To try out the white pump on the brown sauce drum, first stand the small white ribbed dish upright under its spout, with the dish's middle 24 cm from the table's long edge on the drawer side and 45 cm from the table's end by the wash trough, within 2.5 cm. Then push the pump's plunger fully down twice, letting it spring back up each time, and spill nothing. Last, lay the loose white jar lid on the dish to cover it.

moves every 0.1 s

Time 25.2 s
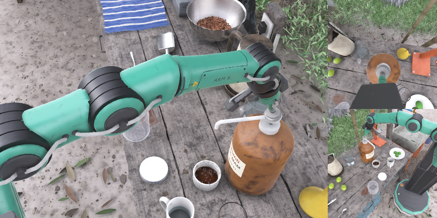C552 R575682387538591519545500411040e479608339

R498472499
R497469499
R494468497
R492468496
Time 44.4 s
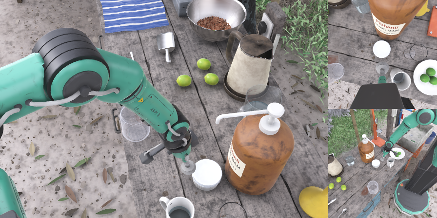C552 R519721370521597512552500414040e467589338

hold
hold
hold
hold
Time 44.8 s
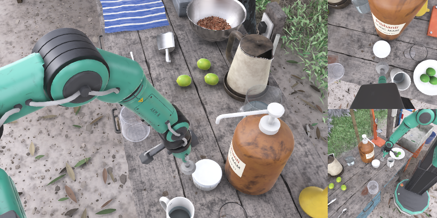C552 R519721370521597512552500414040e467589338

hold
hold
hold
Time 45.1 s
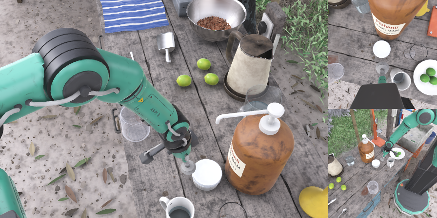C552 R519721370521597512552500414040e467589338

hold
hold
hold
hold
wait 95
done
